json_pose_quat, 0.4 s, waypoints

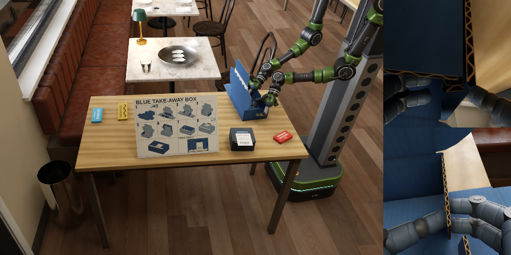R 580 -111 38, 84 -11 -54, -9 -99 5, 0, tips 0 -6 127, 12 8 131, -12 8 130. L 560 120 48, 61 -3 -79, 2 100 -3, 31, tips 0 25 129, 12 -23 130, -12 -23 130. Base. Camera 1266 1472 1173, -18 -74 -65, -98 21 3
{"right": {"position": [0.580, -0.111, 0.038], "rotation": [0.045, 0.876, -0.027, 0.479], "gripper": 0.000, "thumb": [0.000, -0.006, 0.127], "index": [0.012, 0.008, 0.131], "middle": [-0.012, 0.008, 0.130]}, "left": {"position": [0.560, 0.120, 0.048], "rotation": [0.322, 0.003, 0.947, -0.016], "gripper": 0.031, "thumb": [0.000, 0.025, 0.129], "index": [0.012, -0.023, 0.130], "middle": [-0.012, -0.023, 0.130]}, "base": [0.000, 0.000, 0.000]}

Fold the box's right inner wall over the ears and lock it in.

{"right": {"position": [0.580, -0.110, 0.036], "rotation": [0.048, 0.871, -0.027, 0.488], "thumb": [0.000, 0.004, 0.121], "index": [0.012, -0.002, 0.125], "middle": [-0.012, -0.002, 0.123]}, "left": {"position": [0.556, 0.121, 0.103], "rotation": [0.323, 0.003, 0.946, -0.016]}}
